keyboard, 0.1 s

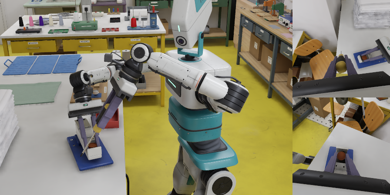R -215 722 1240, 20 84 -51, -93 0 -36, 33. L -153 548 1087, -53 84 -14, -26 0 97, 29. Base. Camera 791, -1 39 92, 100 1 0

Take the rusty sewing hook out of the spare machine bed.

R> r7 x13 L> x19
